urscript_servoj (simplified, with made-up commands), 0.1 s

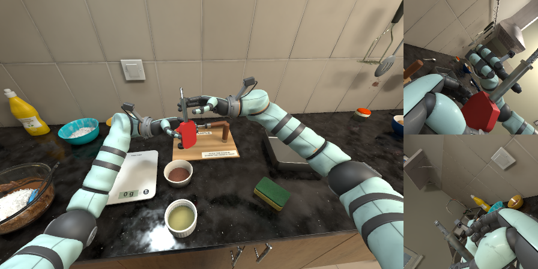R joints 63 42 -37 84 -55 61 -162, 504 -13 286, -62 78 10, 77 63 -14, 45, tips 13 11 105, 18 68 106, 4 68 106. L joints 54 14 -7 73 141 -101 68, 489 -4 224, -75 -65 12, -63 76 13, 46, tips 9 -11 104, 18 -69 105, 3 -70 105. Torso joints 269. Base. Head -6 33. Camera 135 -9 497, 77 -8 -63, -10 -100 1
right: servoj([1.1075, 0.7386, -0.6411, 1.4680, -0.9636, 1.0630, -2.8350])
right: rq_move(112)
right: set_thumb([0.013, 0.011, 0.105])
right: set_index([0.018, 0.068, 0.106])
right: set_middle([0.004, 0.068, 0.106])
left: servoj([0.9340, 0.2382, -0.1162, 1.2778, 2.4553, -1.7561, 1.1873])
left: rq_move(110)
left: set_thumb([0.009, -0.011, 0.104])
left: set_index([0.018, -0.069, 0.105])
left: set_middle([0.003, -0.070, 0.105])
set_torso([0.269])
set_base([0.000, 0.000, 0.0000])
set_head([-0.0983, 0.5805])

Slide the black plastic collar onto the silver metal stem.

right: servoj([1.1165, 0.7562, -0.6406, 1.4374, -0.9694, 1.0997, -2.8574])
right: rq_move(111)
right: set_thumb([0.013, 0.011, 0.104])
right: set_index([0.018, 0.069, 0.105])
right: set_middle([0.004, 0.069, 0.106])
left: rq_move(158)
left: set_thumb([0.012, -0.041, 0.097])
left: set_index([0.017, -0.052, 0.103])
left: set_middle([0.003, -0.058, 0.103])
set_head([-0.0966, 0.5799])
